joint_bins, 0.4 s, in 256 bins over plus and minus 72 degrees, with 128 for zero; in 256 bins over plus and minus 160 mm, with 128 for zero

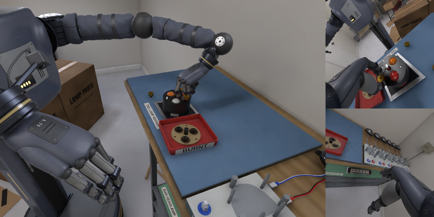R joints 68 70 -45 136 70 -95 58, 430 -261 208, 0 0 -100, 100 0 0, 96, tips 15 -12 123, 21 106 124, 4 106 125, -13 107 122, -28 104 102. L joints 92 22 -100 44 126 -110 -129, 578 199 105, 0 -1 -100, 90 43 0, 16, tips 15 -31 124, 24 -61 125, 7 -63 125, -10 -42 56, -22 -41 51. Torso joints 693. Base. Camera 595 -431 497, -14 79 -59, 98 18 1

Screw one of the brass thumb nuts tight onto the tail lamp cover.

128 128 128 128 128 128 128 255 128 128 128 128 128 128 128 128 128 128 128 128 128 128 128 128 129 128 129 128 129 129 40 130 141 132 129 122 130 128 120 131 128 128 128 128 128 128 128 128 128 128
